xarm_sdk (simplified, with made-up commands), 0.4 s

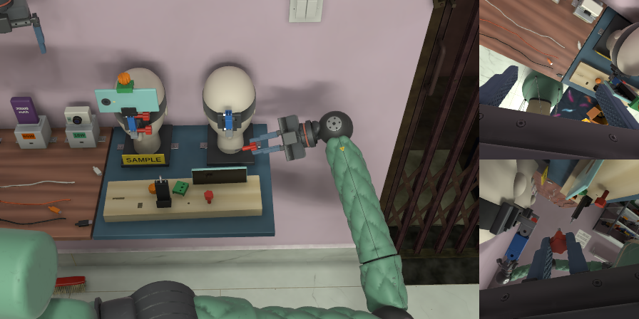R 572 -565 171, 25 93 -28, -74 -1 -67, 20. L 771 -43 436, 0 0 -100, 0 -100 0, 110. Camera -385 -261 1184, 66 -18 -73, -27 -96 -1
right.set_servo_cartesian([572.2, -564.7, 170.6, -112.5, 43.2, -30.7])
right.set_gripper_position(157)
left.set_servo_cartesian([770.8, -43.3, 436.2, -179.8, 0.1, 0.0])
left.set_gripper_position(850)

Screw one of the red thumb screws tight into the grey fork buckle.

right.set_servo_cartesian([605.4, -601.3, 185.4, -92.7, 42.2, -16.7])
right.set_gripper_position(8)
left.set_servo_cartesian([771.0, -43.2, 436.1, -179.8, 0.2, 0.0])
